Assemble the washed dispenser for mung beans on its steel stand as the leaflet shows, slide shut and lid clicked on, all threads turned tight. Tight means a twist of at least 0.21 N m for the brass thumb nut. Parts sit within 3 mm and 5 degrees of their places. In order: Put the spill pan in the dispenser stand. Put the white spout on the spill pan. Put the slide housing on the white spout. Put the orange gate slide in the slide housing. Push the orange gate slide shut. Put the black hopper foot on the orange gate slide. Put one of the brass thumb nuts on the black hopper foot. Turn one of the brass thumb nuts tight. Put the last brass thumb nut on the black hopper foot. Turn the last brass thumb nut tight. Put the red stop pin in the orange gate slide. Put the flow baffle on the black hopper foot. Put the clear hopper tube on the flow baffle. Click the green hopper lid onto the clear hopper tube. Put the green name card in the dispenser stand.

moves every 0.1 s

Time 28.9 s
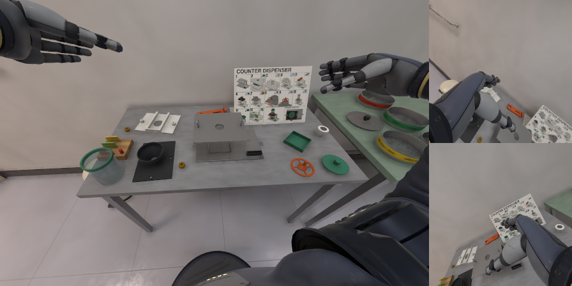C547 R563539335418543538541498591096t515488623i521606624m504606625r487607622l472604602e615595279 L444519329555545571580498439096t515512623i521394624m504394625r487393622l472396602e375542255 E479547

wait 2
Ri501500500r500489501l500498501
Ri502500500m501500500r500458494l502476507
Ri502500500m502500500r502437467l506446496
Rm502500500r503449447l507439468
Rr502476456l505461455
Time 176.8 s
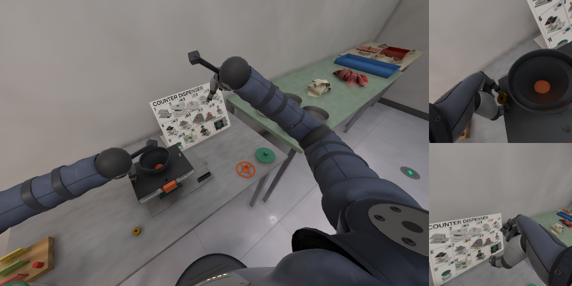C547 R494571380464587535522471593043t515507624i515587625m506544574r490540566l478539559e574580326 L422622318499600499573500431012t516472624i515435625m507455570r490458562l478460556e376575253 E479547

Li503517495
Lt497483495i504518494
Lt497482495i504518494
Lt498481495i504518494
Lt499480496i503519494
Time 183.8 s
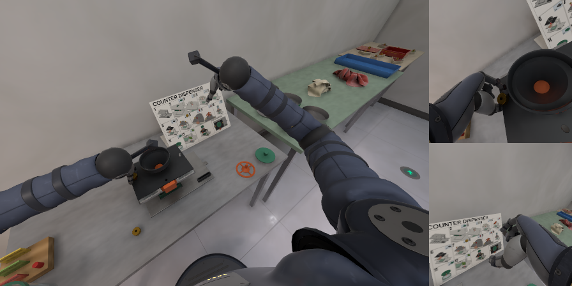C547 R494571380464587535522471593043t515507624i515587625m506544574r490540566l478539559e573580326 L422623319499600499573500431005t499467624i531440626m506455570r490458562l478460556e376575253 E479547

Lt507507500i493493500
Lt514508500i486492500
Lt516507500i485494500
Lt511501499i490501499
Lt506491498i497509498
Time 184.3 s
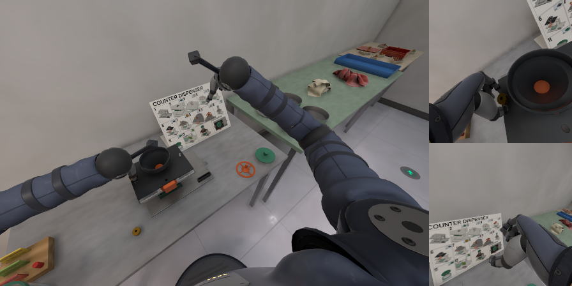C547 R494571380464587535522471593043t515507624i515587625m506544574r490540566l478539559e573580326 L422623319499600499573500431018t515476624i515431625m506455570r490458562l478460556e376575253 E479547

Lt502483497i502517497
Lt501482496i503518496
Lt497484496
Lt497484496i503518495
Lt497483495i504518494
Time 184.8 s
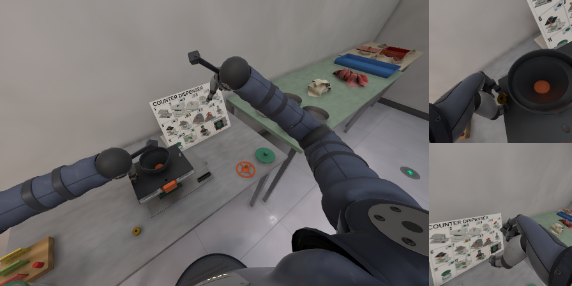C547 R494571380464587535522471593043t515507624i515587625m506544574r490540566l478539559e574580326 L422623319499600499573500431012t514472624i516435626m507455570r490458562l478460556e376575253 E479547

Lt497482495i504518494
Lt498480495i504518494
Lt500480496i503518494
Lt501479497i501519495
hold
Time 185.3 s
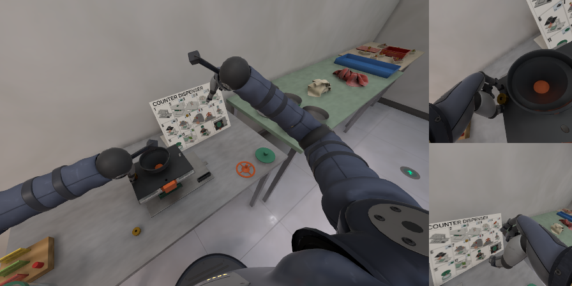C547 R494571380464587535522471593043t515507624i515587625m506544574r490540566l478539559e573580326 L422623319499600499573500431006t504468624i526439626m506455570r490458562l478460556e376575253 E479547

Lt505481497i496518495
Lt497500500i504501500
Lt496502500i506499499
L499501499t498503500i504497499
Lt504506500i497494500
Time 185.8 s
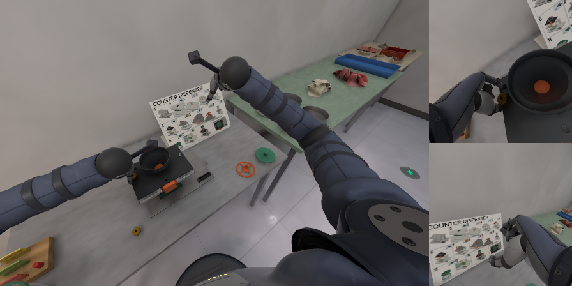C547 R494571380464587535522471593043t515507624i515587625m506544574r490540566l478539559e574580326 L422623318499600499573500431006t499468624i532439626m506455570r490458562l478460556e376575253 E479547

Lt511508500i488492500
Lt516508500i484493500
Lt513503500i487498500
Lt508495499i495506499
Lt503486497i500514497
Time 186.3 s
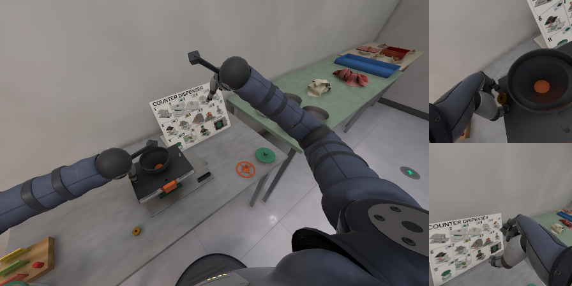C547 R494571380464587535522471593043t515507624i515587625m506544574r490540566l478539559e574580326 L422623318499600499573500431016t516475624i515432626m506455570r490458562l478460556e376575253 E479547

Lt501482496i502518496
Lt497484496i503518496
Lt497484496i503518495
Lt497483495i504518494
Lt498482496i504518494
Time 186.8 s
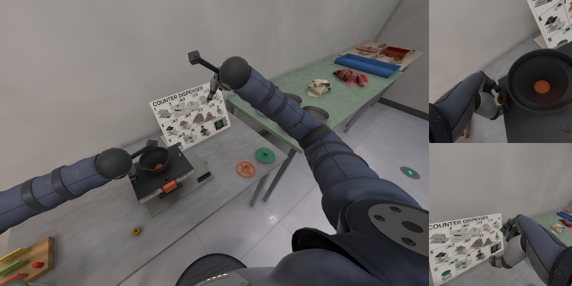C547 R494571380464587535522471593043t515507624i515587625m506544574r490540566l478539559e574580326 L422623318499600499573500431012t513472624i516435626m507455570r490458562l478460556e376575253 E479547

Lt498481496i505518494
Lt499480496i504519494
Lt500480496i502519494
Lt503480496i500519494
Li497519494
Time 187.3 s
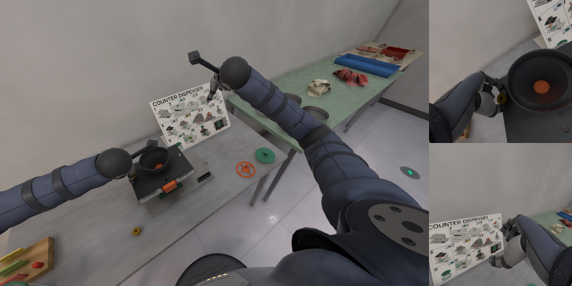C547 R494571380464587535522471593043t515507624i515587625m506544574r490540566l478539559e573580326 L422623318499600499573500431004t503467624i527439626m506455570r490458562l478460556e376575253 E479547

Lt497499500i502502500
Lt496502500i503499500
Lt496503501i503498500
Lt501505500i499495499
Lt509508500i492492500
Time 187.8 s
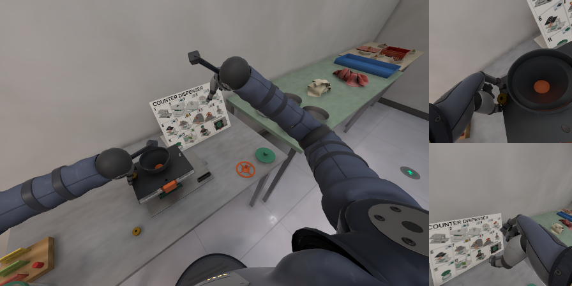C547 R494571380464587535522471593043t515507624i515587625m506544574r490540566l478539559e574580326 L422623318499600499573500431007t498469625i531439626m506455570r490458562l478460556e376575253 E479547

Lt516508500i486492500
Lt516506499i486495500
Lt510499499i491502499
Lt504489498i497511498
Lt501483497i501518497
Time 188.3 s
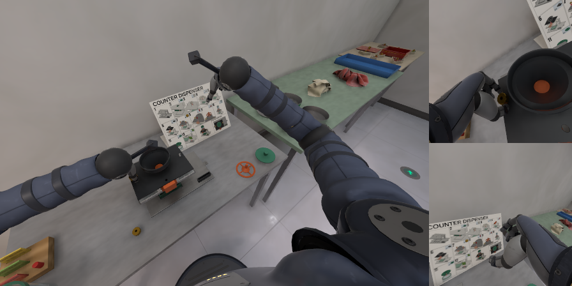C547 R494571380464587535522471593043t515507624i515587625m506544574r490540566l478539559e574580326 L422623318499600499573500431014t517473624i515433625m507455570r490458562l478460556e376575253 E479547

Lt497483496i503518496
hold
Lt497484495i504518494
Lt498483495i504518494
Lt498482496i504518494
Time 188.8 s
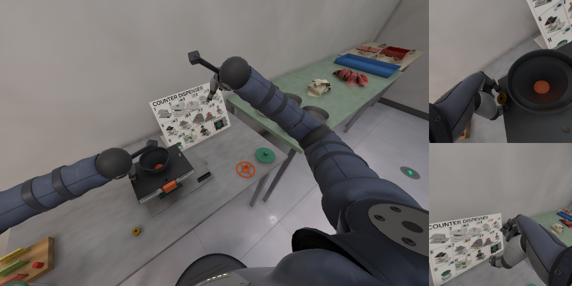C547 R494571380464587535522471593043t515507624i515587625m506544574r490540566l478539559e573580326 L422623318499600499573500431011t512472624i518436626m507455570r490458562l478460556e376575253 E479547

Lt498481496i503518494
Lt499480496i502519494
Lt501480496i501519494
Lt503480497i499519495
Lt497497500i503503500
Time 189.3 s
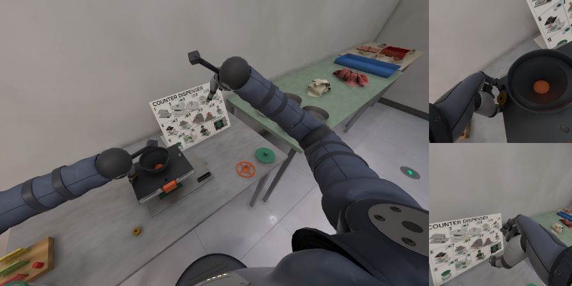C547 R494571380464587535522471593043t515507624i515587625m506544574r490540566l478539559e573580326 L422623318499600499573500431004t502466624i528440626m506455570r490458562l478460556e376575253 E479547

Lt496500500i503500500
Lt495502500i504499499
Lt499504500i502497499
Lt506507500i495494500
Lt514509500i488492500
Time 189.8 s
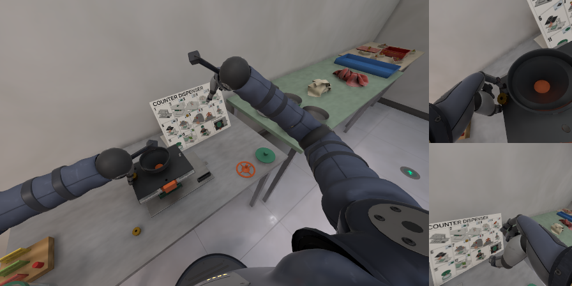C547 R494571380464587535522471593043t515507624i515587625m506544574r490540566l478539559e574580326 L422623318499600499573500431009t500470624i530437625m506455570r490458562l478460556e376575253 E479547

Lt517507500i484494500
L500500500t513502500i489499500
Lt506493499i495507499
Lt502485497i501516497
Lt500482496i502519496
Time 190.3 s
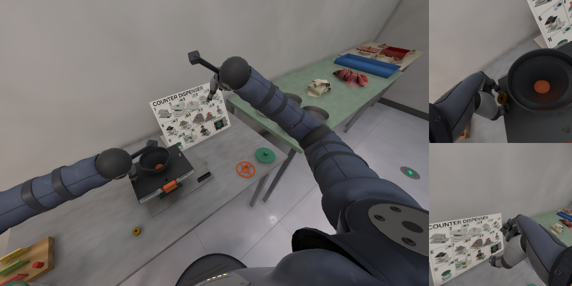C547 R494571380464587535522471593043t515507624i515587625m506544574r490540566l478539559e574580326 L422623318499600499573500431013t517473624i515434626m507455570r490458562l478460556e376575253 E479547

Lt497484496
Lt496484496i503517495
Lt496483495i504518494
Lt497482495i505518494
Lt498481495i505518494
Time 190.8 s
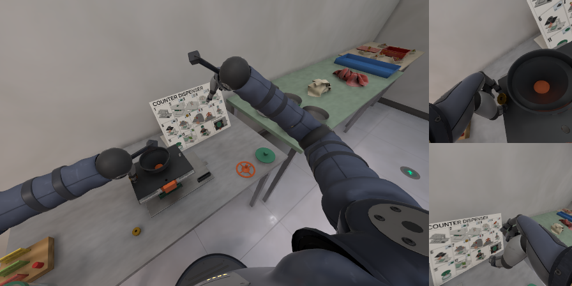C547 R494571380464587535522471593043t515507624i515587625m506544574r490540566l478539559e573580326 L422623318499600499573500431012t512472624i517436626m507455570r490458562l478460556e376575253 E479547

Lt499480496i504518494
Lt500479496i501519494
Lt502480497i499519494
Lt504481497
Lt496499500i503502500
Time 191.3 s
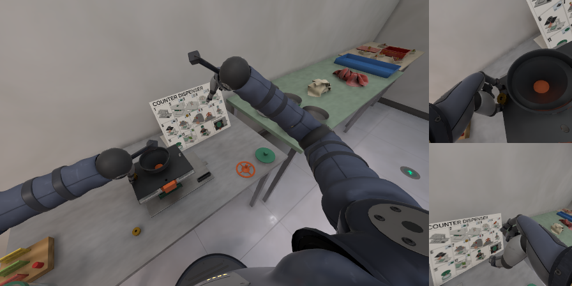C547 R494571380464587535522471593043t515507624i515587625m506544574r490540566l478539559e573580326 L422623318499600499573500431003t502466624i528440626m506455570r490458562l478460556e376575253 E479547

Lt495502500i504499500
Lt496503500i503498500
Lt502506500i498495500
Lt510508500i490492500
Lt517508500i485492500
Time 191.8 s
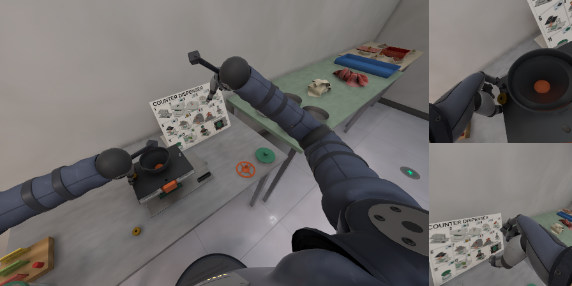C547 R494571380464587535522471593043t515507624i515587625m506544574r490540566l478539559e574580326 L422623318499600499573500431011t502471624i528435626m506455570r490458562l478460556e376575253 E479547

Lt515504500i487497500
Lt509497499i493504499
Lt504488497i499513497
Lt501482496i502518496
Lt497483496i502518495
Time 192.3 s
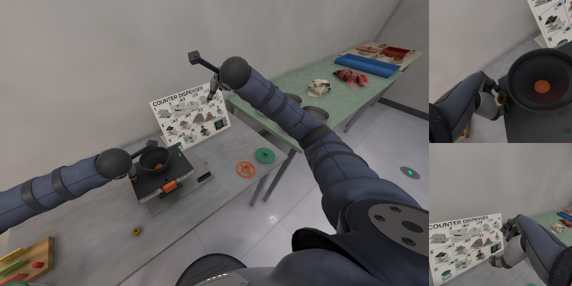C547 R494571380464587535522471593043t515507624i515587625m506544574r490540566l478539559e574580326 L422623318499600499573500431012t516472624i515435626m507455570r490458562l478460556e376575253 E479547

Li503517495
Lt497483496i504518495
Lt498483495i505518494
Lt498481495
Lt499481496i503519494
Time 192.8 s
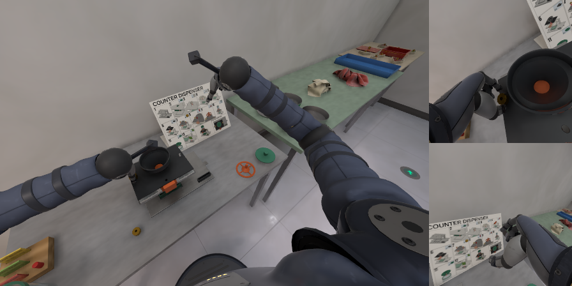C547 R494571380464587535522471593043t515507624i515587625m506544574r490540566l478539559e574580326 L422623318499600499573500431010t509471624i521436626m506455570r490458562l478460556e376575253 E479547

Lt500480496i502519494
Lt502480497
Lt504481497i498519494
Lt497498500i503503500
Lt496501500i504500500
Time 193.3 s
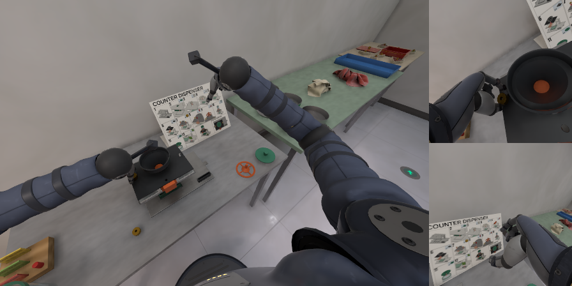C547 R494571380464587535522471593043t515507624i515587625m506544574r490540566l478539559e573580326 L422623318499600499573500431003t501466624i530440626m506455570r490458562l478460556e376575253 E479547

Lt496503500i503498500
Lt500505500i500496500
Lt507508500i493493500
Lt514508500i486492500
Lt516506500i485494500
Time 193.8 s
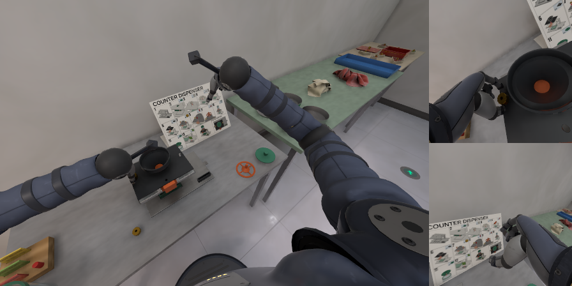C547 R494571380464587535522471593043t515507624i515587625m506544574r490540566l478539559e573580326 L422623318499600499573500431016t509475624i522432626m506455570r490458562l478460556e376575253 E479547

Lt511500499i490500499
Lt506491498i497509498
Lt502484497i501517497
Lt501482496i502518496
Lt497484496i503518495
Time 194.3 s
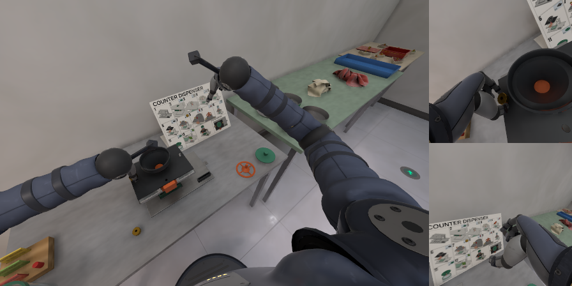C547 R494571380464587535522471593043t515507624i515587625m506544574r490540566l478539559e573580326 L422623318499600499573500431012t516472624i515435626m507455570r490458562l478460556e376575253 E479547

hold
Lt496483495i504518494
Lt497482496i504518494
Lt498481496i505519494
Lt499480496
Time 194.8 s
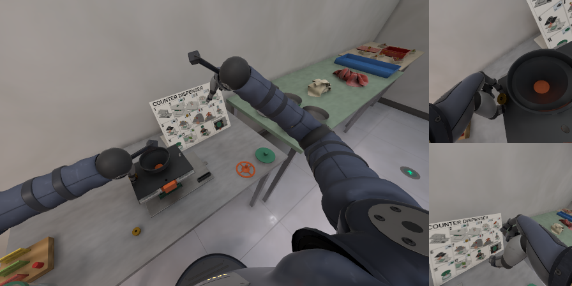C547 R494571380464587535522471593043t515507624i515587625m506544574r490540566l478539559e573580326 L422623318499600499573500431009t507470624i522437626m506455570r490458562l478460556e376575253 E479547

Lt501480496i502519494
Lt503480497i499519495
Li497518494
Lt497500500i503501500
Lt496503500i504498500
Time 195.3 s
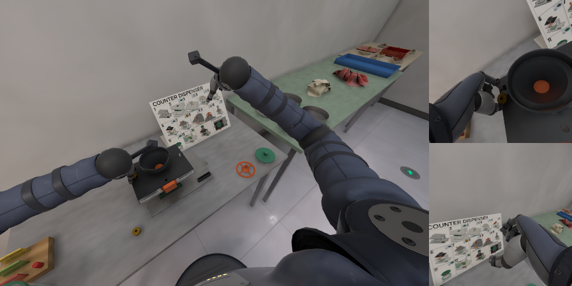C547 R494571380464587535522471593043t515507624i515587625m506544574r490540566l478539559e573580326 L422623318499600499573500431003t500466624i531441626m506455570r490458562l478460556e376575253 E479547

Lt498505500i502496500
L500501500t504507500i496494500
Lt511509500i488492500
Lt516507500i484493500
Lt514503500i488498500
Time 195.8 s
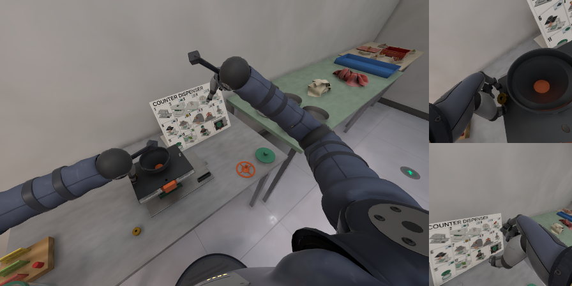C547 R494571380464587535522471593043t515507624i515587625m506544574r490540566l478539559e573580326 L422623318499600499573500431017t512475624i518431626m506455570r490458562l478460556e376575253 E479547

Lt508495499i495506499
Lt503486497i500514497
Lt501482496i502518495
Lt497484496i503518495
Lt496484496
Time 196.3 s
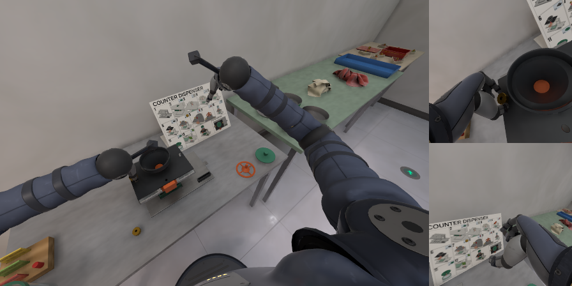C547 R494571380464587535522471593043t515507624i515587625m506544574r490540566l478539559e573580326 L422623318499600499573500431012t516472624i516435626m507455570r490458562l478460556e376575253 E479547

Lt496484496
Lt497483495i503518494
Lt498482496i504518494
Lt499481496i504519494
Lt500480496
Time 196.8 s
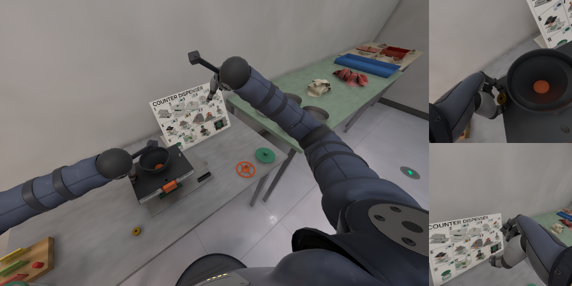C547 R494571380464587535522471593043t515507624i515587625m506544574r490540566l478539559e573580326 L422623318499600499573500431008t507469624i524437626m506455570r490458562l478460556e376575253 E479547

Lt502480497i500519495
Li498519495
Lt496498500i503503500
Lt495501500i503499500
Lt496503500i503498499
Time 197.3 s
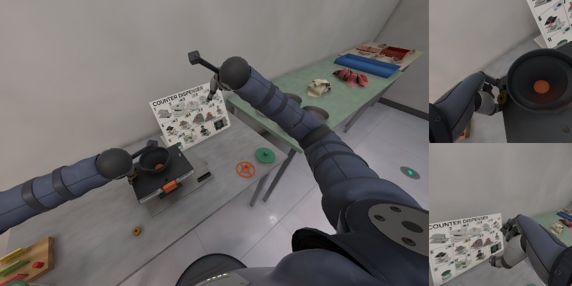C547 R494571380464587535522471593043t515507624i515587625m506544574r490540566l478539559e573580326 L422623318499600499573500431004t499467624i531440626m506455570r490458562l478460556e376575253 E479547

Lt501505500i499495499
Lt509508500i492492500
Lt515508500i485492500
Lt516506500i486495500
Lt510499499i492502499
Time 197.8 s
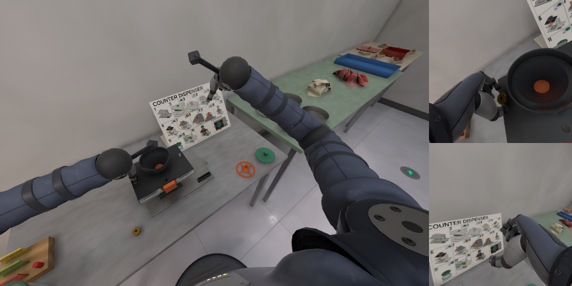C547 R494571380464587535522471593043t515507624i515587625m506544574r490540566l478539559e573580326 L422623318499600499573500431018t515476625i516431626m506455570r490458562l478460556e376575253 E479547

Lt504489498i498511498
Lt501482496i501518496
Lt497483496i502518496
hold
Lt497484496i504518495
